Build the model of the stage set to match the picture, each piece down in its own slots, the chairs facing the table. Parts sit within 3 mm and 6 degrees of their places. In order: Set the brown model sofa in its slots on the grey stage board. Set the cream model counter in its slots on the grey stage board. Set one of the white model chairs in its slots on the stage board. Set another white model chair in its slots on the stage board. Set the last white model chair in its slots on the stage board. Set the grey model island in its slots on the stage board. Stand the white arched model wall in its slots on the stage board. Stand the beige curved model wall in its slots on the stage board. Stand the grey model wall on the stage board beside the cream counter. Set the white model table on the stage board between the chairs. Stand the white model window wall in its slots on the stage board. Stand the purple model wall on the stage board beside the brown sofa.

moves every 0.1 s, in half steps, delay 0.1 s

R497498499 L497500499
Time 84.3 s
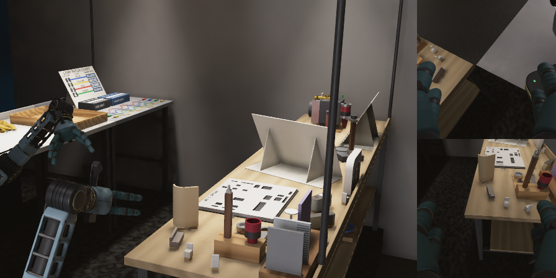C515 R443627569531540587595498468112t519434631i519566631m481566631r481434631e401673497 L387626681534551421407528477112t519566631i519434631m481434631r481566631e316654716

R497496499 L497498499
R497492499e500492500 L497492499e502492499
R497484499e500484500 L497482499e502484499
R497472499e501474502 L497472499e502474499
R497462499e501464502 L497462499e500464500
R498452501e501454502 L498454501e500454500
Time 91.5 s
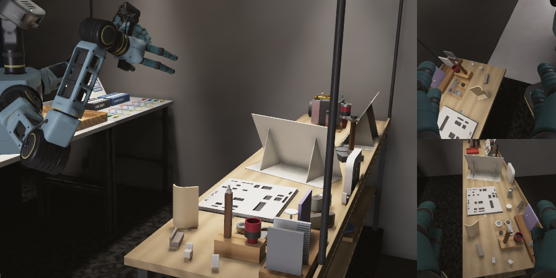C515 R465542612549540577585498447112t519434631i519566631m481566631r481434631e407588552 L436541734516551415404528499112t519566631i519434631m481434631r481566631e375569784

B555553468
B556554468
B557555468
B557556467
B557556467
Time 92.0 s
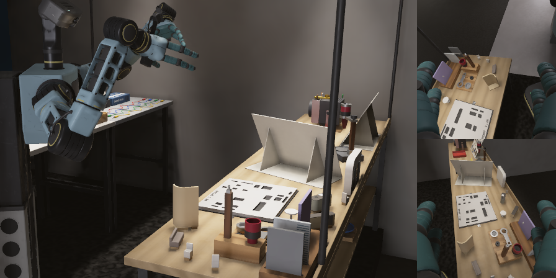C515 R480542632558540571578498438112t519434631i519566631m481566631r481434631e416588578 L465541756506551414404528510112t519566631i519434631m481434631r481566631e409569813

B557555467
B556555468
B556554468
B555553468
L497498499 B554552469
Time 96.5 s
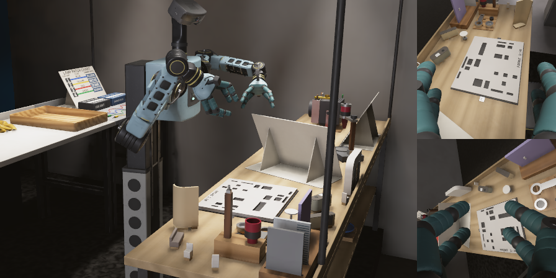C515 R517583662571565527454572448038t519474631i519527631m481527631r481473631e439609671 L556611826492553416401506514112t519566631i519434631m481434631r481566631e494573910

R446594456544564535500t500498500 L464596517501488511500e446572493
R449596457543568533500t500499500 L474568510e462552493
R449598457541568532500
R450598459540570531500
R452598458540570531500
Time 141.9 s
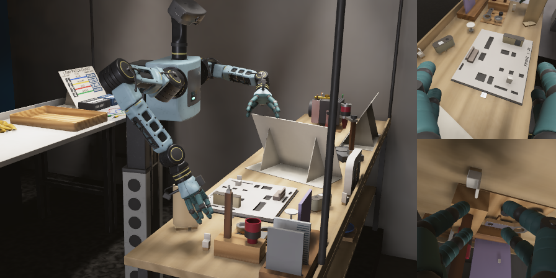C515 R499670650550585486514508599036t518474631i519526631m481526631r481475631e430560669 L563619825495553415400500506112t519566631i519434631m481434631r481566631e500582909

R482532471512522489500
R494518485506512494500
hold
hold
hold
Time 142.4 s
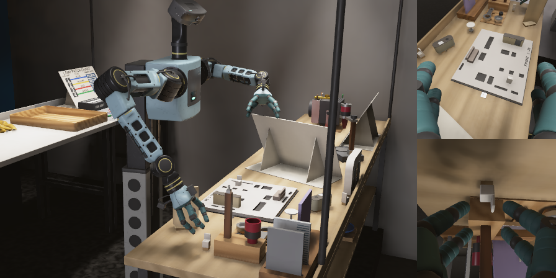C515 R496675645554583485527500596036t518474631i519526631m481526631r481475631e425567670 L563619825495553415400500506112t519566631i519434631m481434631r481566631e500582909

hold
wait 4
R499500503
hold
hold
hold
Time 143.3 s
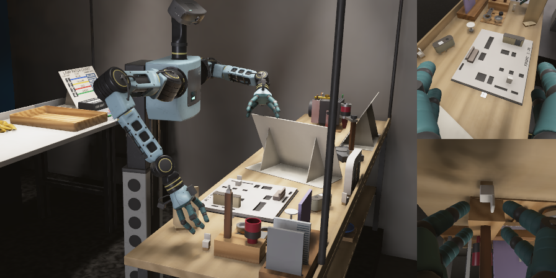C515 R496675646554583485527500596036t518474631i519526631m481526631r481475631e425567670 L563619825495553415400500506112t519566631i519434631m481434631r481566631e500582909

R511514499500506500500
R523528496500510500500
R535546492500510500500
R540556490
R537554489
R531544490
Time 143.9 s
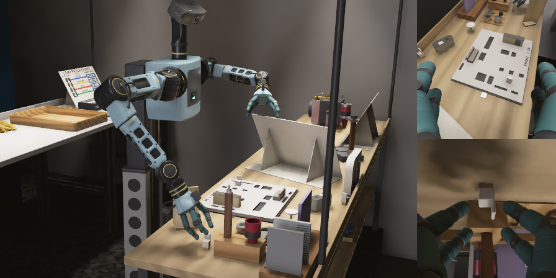C515 R500681645553583483531500595036t518474631i519526631m481526631r481475631e426575669 L563619825495553415400500506112t519566631i519434631m481434631r481566631e500582909

R519526494
hold
hold
hold
R498500501
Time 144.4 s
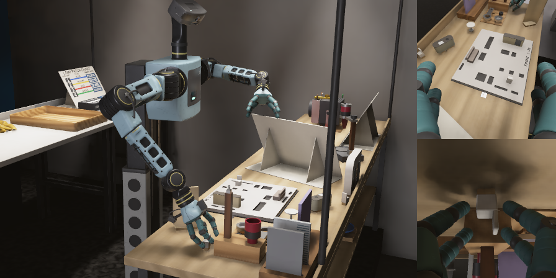C515 R504686643553583483531500595036t518474631i519526631m481526631r481475631e430581667 L563619825495553415400500506112t519566631i519434631m481434631r481566631e500582909

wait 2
Rt500506500i500495500m500495500r500505500
Rt500512500i500489500m500488500r500511500
Rt500512499i500489500
Rt500503499i500496499m500496499r500503499
Rt500511495i500482493m500484493r500516493
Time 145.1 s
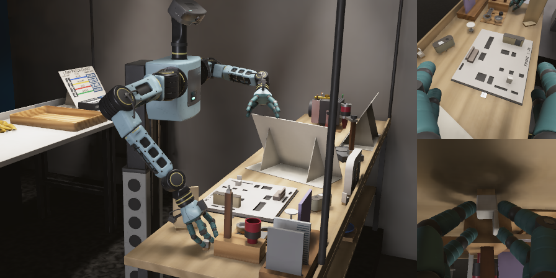C515 R504687643553583482531500595020t518483631i519519631m481518631r481482631e429581667 L563619825495553415400500506112t519566631i519434631m481434631r481566631e500582909

Rt500521490i500468483m500471484r500529484
Rt500527485i500460474m500464476r500536476
Ri500461475m500474482r500526483
Rt500527486i500460474m500474482r500526482e490512508
R500492500t500526487 Le502504499
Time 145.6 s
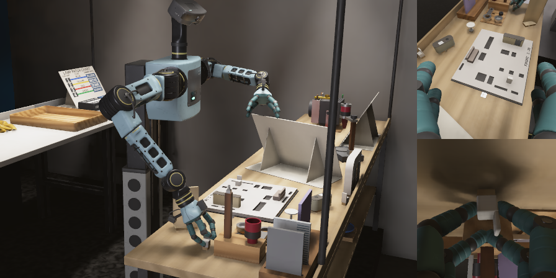C515 R504687643553583482531500595016t518485629i519517630m481505626r481495626e429581667 L563619825495553415400500506112t519566631i519434631m481434631r481566631e500582909

R498472501
R499444503
R499412503
R501384502
R500358500
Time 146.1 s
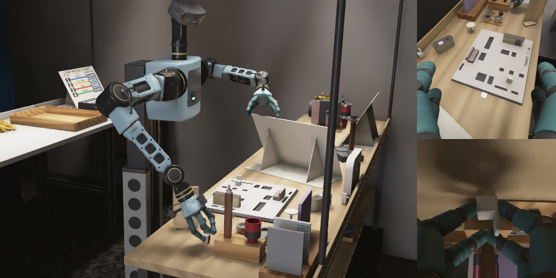C515 R504680643553583482532500595016t518485630i519517630m481505626r481495626e426578669 L563619825495553415400500506112t519566631i519434631m481434631r481566631e500582909

R501342502e486366533
R501332502e487364546
R510338510500496500500e485384552
R528356526502488499500e483420548
R552382549503478501500e489458529
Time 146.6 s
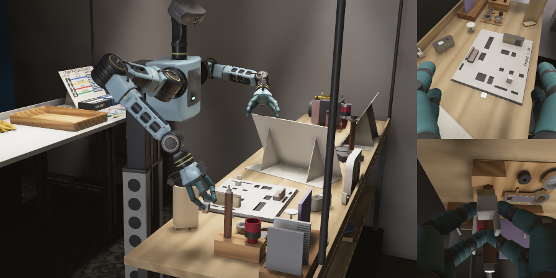C515 R504651643553583482532501595016t518485629i519517630m481505626r481495626e422555675 L563619825495553415400500506112t519566631i519434631m481434631r481566631e500582909

R582412574504470500500
R601438593504464500500
R613456607504460500500
R615468615504458503500
R615474622504458503500
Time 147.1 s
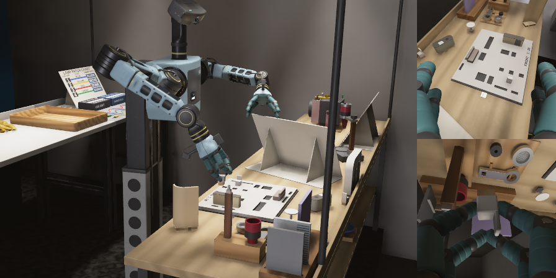C515 R518634656554584493515499599016t518485629i519517630m481505626r481495626e424550676 L563619825495553415400500506112t519566631i519434631m481434631r481566631e499582909

R609480627504460503500
R603486633503460501500
R593490641503460501500
R583496646503460501500
R571502650504460503500i500460472
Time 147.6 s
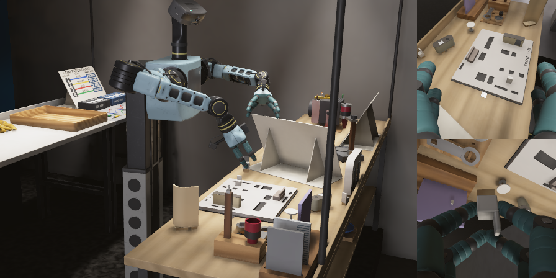C515 R539631681551585509488497599016t518485629i519517630m481505626r481495626e439561664 L563619825495553415400500506112t519566631i519434631m481434631r481566631e499582909

R558508655504460503500
R544514659504460503500
R528522663504460503500e615610501
R511528665502460504500
R495534665501458502500
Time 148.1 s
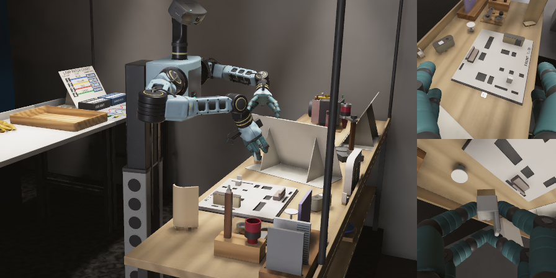C515 R551633710545586524462494592016t518485630i519517630m481505626r481495626e460583658 L563619825495553415400500506112t519566631i519434631m481434631r481566631e499582909

R480538664501458502500
R467544660502458504500
R455548655502460504500
R445554649502460504500
R437558644502460504500e567570559
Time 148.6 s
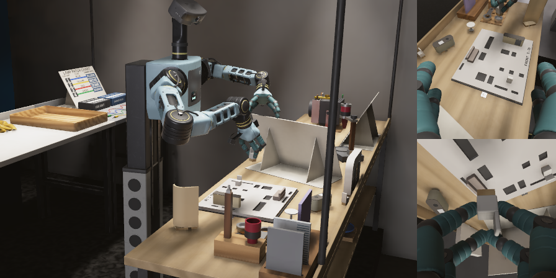C515 R547641742534587535439492579016t518485630i519517630m481505626r481495626e479601665 L563619825495553415400500506112t519566631i519434631m481434631r481566631e499582909

R431562640500458504500e561568562
R426566636500458504500e555566568
R424572631500458504500e550562571
R423580622500460504500e544556572
R426590611500460504500e536552569
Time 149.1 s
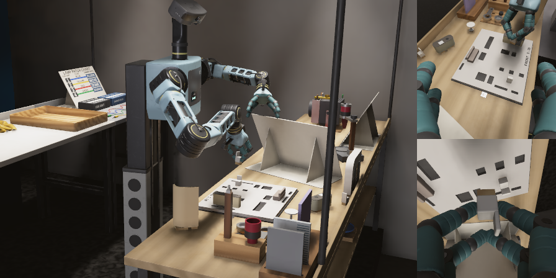C515 R535653769521588543420490560016t518485630i519517630m481505626r481495626e491614677 L563619825495553415400500506112t519566631i519434631m481434631r481566631e499582909

R436598592500464504500t501525487i500459472e523548563
R454602562499472503500e505540547
R471600534501482502500e494530531
R486586512
R492568502500496500500
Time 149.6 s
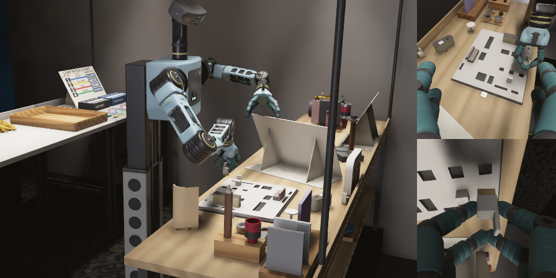C515 R524672786509589545410488541016t519485629i519517630m481505626r481495626e495623688 L563619825495553415400500506112t519566631i519434631m481434631r481566631e499582909

R496542497
hold
hold
hold
hold
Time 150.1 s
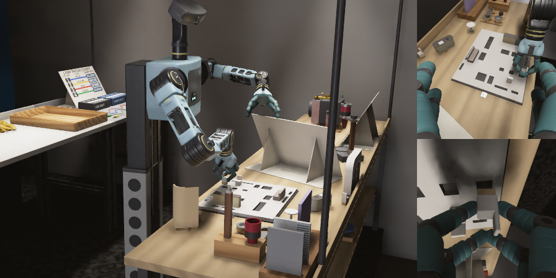C515 R523680786508589546409488539016t519485629i519517630m481505626r481495626e493625689 L563619825495553415400500506112t519566631i519434631m481434631r481566631e499582909

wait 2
R499500498503500501500
R498506496505496502500
R497510495509492504500t499525488
R497514495509492504500
R500514496
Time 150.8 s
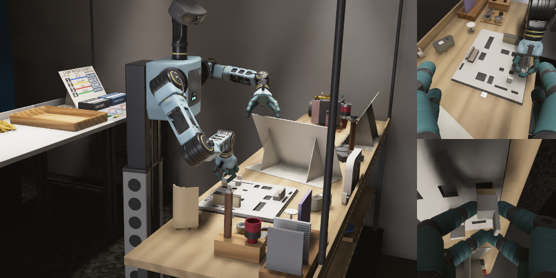C515 R523681786506587548408486537016t519485630i519517630m481505626r481495626e493625689 L563619825495553415400500506112t519566631i519434631m481434631r481566631e499582909

hold
R502506499
R503502501
R503502501
R503502501501500497500
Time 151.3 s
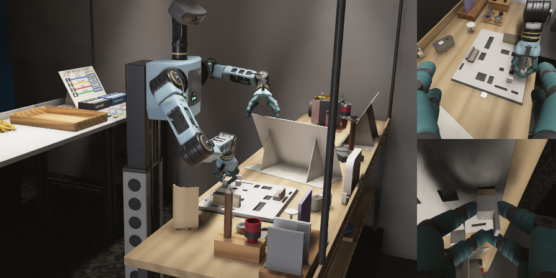C515 R524683786504586550408484535016t518485630i519517630m481505626r481495626e493625688 L563619825495553415400500506112t519566631i519434631m481434631r481566631e499582909

R500504500502500495500
R496508497505500488500
R493510495507500480500
R490514494510500476500
R489516497510500476500
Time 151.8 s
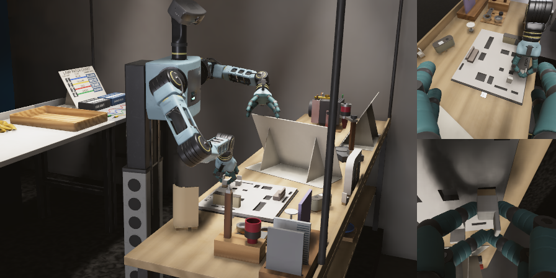C515 R523683786510585552407489535016t518485630i519517630m481505626r481495626e491625687 L563619825495553415400500506112t519566631i519434631m481434631r481566631e499582909

R492518498508500482500
R502498499498500505500
R505490502
hold
hold
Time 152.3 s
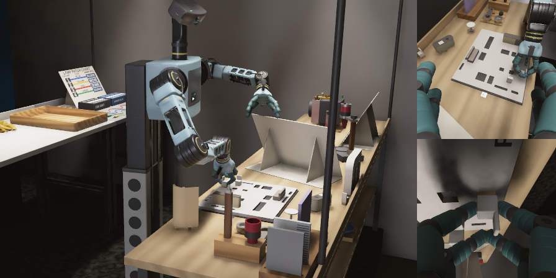C515 R523684786512584553407491535016t518485630i519517630m481505626r481495626e488626686 L563619825495553415400500506112t519566631i519434631m481434631r481566631e499582909

hold
hold
R499498498
R499502498500500496500
R496504497501500493500i500459471
R496506497502500492500
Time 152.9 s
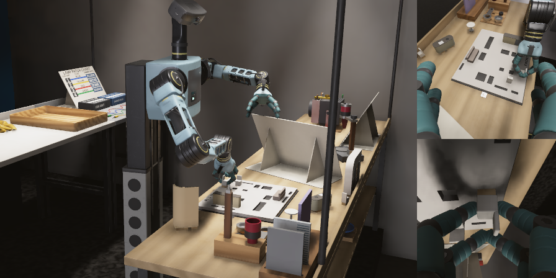C515 R523684786512584553407491535016t518485630i519517630m481505626r481495626e489625686 L563619825495553415400500506112t519566631i519434631m481434631r481566631e499582909

R496506497502500492500
R495508496504500491500
R496508497503500489500
R496508497503500489500
R496506497
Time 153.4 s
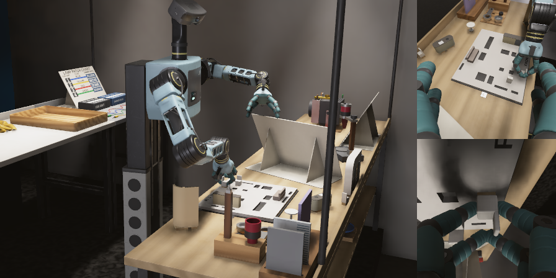C515 R522685786516582554407495535016t518485630i519517630m481505626r481495626e486626686 L563619825495553415400500506112t519566631i519434631m481434631r481566631e499582909

R496504497502500495500
hold
R499502498
hold
hold
R499498498t500520491i500465478m500479486r500521486 L498488505
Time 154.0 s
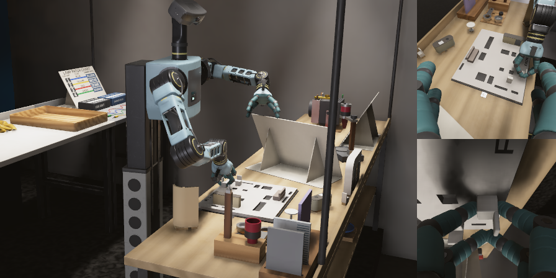C515 R522685785519581555406498535016t518485630i519517630m481505626r481495626e485626685 L563619825495553415400500506112t519566631i519434631m481434631r481566631e499582909

R499496498t500508497i500485494m500491495r500509495 L499474510
Rt500499500i500501500m500501500r500499500 L498456513
Rt500497500i500503500m500503500r500497500 L497442506
R499496498t500495500i500504500m500504500r500496500 L496438497
R498494496t500492500i500507500m500512502r500488502 L496442489
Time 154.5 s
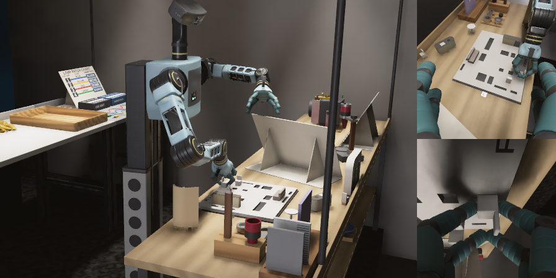C515 R522685785519581555406498535021t518483630i519520631m481507627r481493626e485626685 L563614827495553415400500506112t519566631i519434631m481434631r481566631e498582909

R494484489t500493501m500514504r500486504 L497460486
R489468476t500496501i500503500m500513504r500487504
R484444459m500509503r500491503
R483422441m500505501e483446441
R489410417501500502500r500497501e477422424
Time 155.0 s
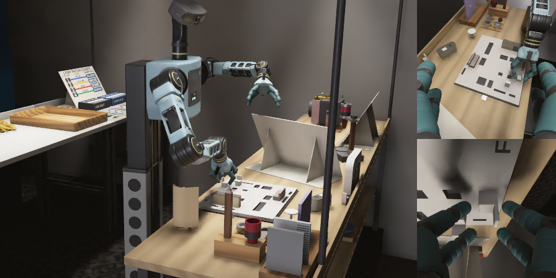C515 R521681783519581555406498535034t518475631i519526631m481522631r481478630e483624682 L563607826495553415400500506112t519566631i519434631m481434631r481566631e499582909

R501408394m500502500
R521416377500498504500 L497498499
R540424369r500499500
R551422369500498500500
R556414378
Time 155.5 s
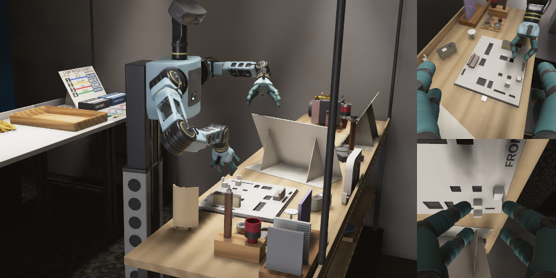C515 R523665763518582555406497535034t518475631i519525631m481525631r481476631e477607667 L563606825495553415400500506112t519566631i519434631m481434631r481566631e499582909

R550406392
R546404409
R536412428
R528426443
R517448464
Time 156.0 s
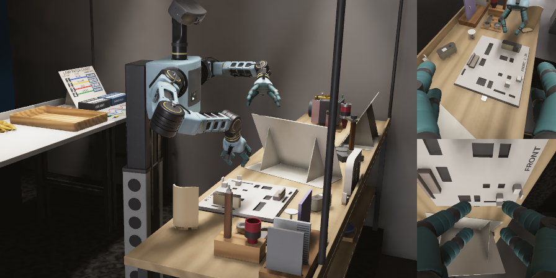C515 R533648743519582555406498535034t518475631i519525631m481525631r481475631e469591660 L563606825495553415400500506112t519566631i519434631m481434631r481566631e499582909

hold
hold
hold
hold
R499500498
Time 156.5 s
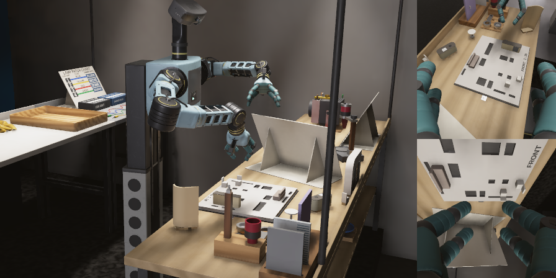C515 R535642739518581555406498535034t518475631i519525631m481525631r481475631e467587659 L563606825495553415400500506112t519566631i519434631m481434631r481566631e499582909

hold
B499501495
B499502487
B498503477
B497504468
B495506458
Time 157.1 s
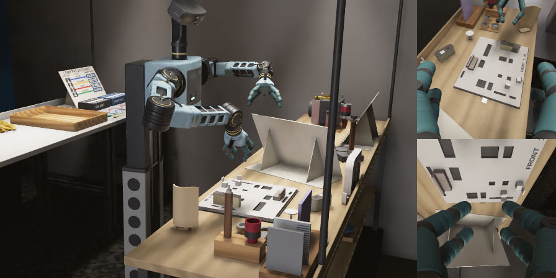C515 R532642736521581554408498539034t518475631i519525631m481525631r481475631e463587660 L564606822491553416401500510112t519566631i519434631m481434631r481566631e503582909

B495507450
B494509442
B494510435
B493511429
B493511424
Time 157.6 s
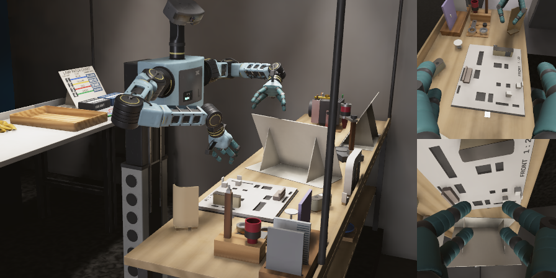C515 R519642728531581549418498557034t518475631i519525631m481525631r481475631e437587666 L567606805475553419405500530112t519566631i519434631m481434631r481566631e523582903

B492511420
B492512416
B492513414
B492513414
B492512414
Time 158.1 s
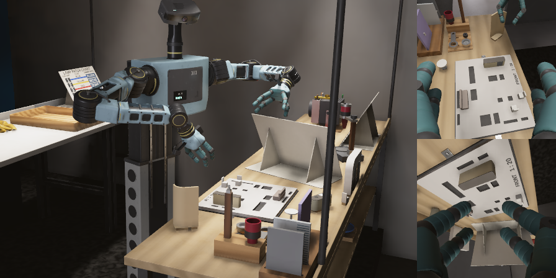C515 R497642720544581538438498578034t518475631i519525631m481525631r481475631e401587685 L566606780452553430417500556112t519566631i519434631m481434631r481566631e551582888

B492512416
B492512418
B492512422
B493511427
B493510433
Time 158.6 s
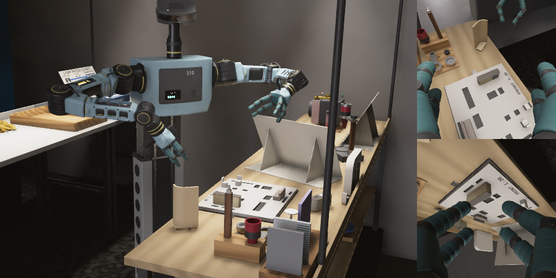C515 R474642720553581523463498593034t518475631i519525631m481525631r481475631e372587714 L557606757434553447437500578112t519566631i519434631m481434631r481566631e574582864

B494509440
B495508447
B496506455
B496505464
B497504474
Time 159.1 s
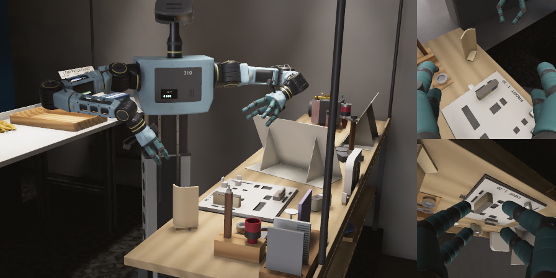C515 R459642723557581513482498598034t518475631i519525631m481525631r481475631e357588739 L548607744425553461453500589112t519566631i519434631m481434631r481566631e586582843

B498502483
hold
hold
hold
hold
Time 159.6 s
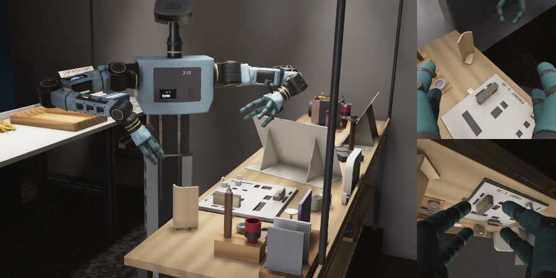C515 R455642724557581510486498599034t518475631i519525631m481525631r481475631e353588746 L545606741423553464457500590112t519566631i519434631m481434631r481566631e588582838

hold
R494484501500496500500 L508494507510492501500t500494500i500506500m500506500r500494500
R490468499498490501500 L519490510523482504500t500488500i500512500m500512500r500488500
R487444493496484502500 L535490513538470507500t500488500i500512500m500512500r500488500
R491424487496478502500 L548492517549460507500t500489500i500511500m500511500r500489500
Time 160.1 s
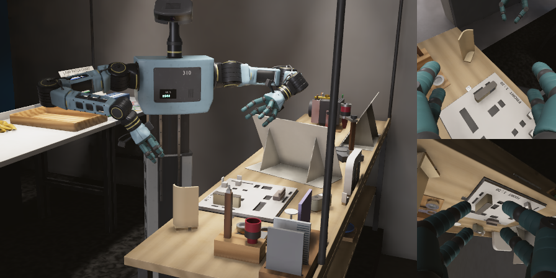C515 R455640724557582512483498599034t518475631i519525631m481525631r481475631e353587746 L547606742425554463453494588100t519558631i519441631m481441631r481559631e588582838

R500406479497472504500 L561496519558450509500t500489500i500511500m500511500r500489500
R514396472497468504500 L566500521560444510500t500489500i500511500m500511500r500489500
R529400466496466502500 L568506520563440511500t500489500i500511500m500511500r500489500
R540410464498468501500 L568508520560438510500t500489500i500511500m500511500r500489500
R542428468498474501500 L567512518559436511500t500489500i500511500m500511500r500489500
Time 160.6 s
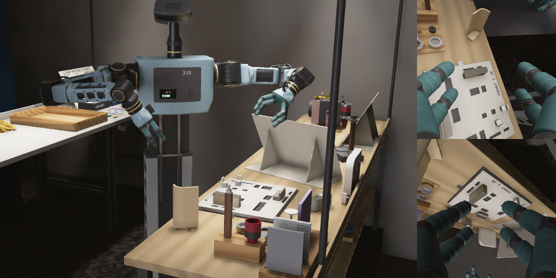C515 R456622719552583520465500594034t518475631i519525631m481525631r481475631e357585740 L559606745433564461429461559068t519541631i519457631m481457631r481543631e587581842

R538446474500480500500 L567514518557434512500t500488500i500511500m500511500r500489500e495496512
R528466485500486500500e539498463 L567518518554432511500t500488500i500512500m500512500r500488500e496500509
L565520519554430511500t500487500i500512500m500512500r500488500
L564522517551428511500t500489500i500513500m500513500r500487500
L561526516550426512500t500494500i500511500m500511500r500489500
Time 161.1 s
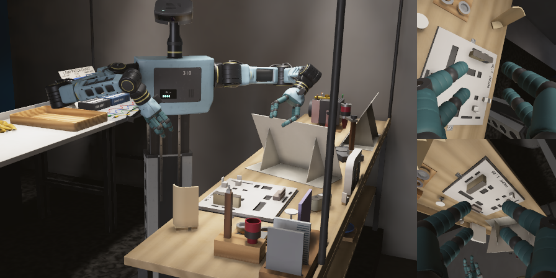C515 R463614715549583526454499589034t518475631i519525631m481525631r481475631e367586730 L572609748445573460419442506034t519523631i519473632m481473632r481527632e586580844

L561528515545424512500t500497500i500506500m500506500r500494500
L561532515543422513500t500496499i500504499m500504499r500496499
L561534515539422513500t500499500
L561536515537420514500e495498507
L558536514535420513500t500501500i500501500m500501500r500499500
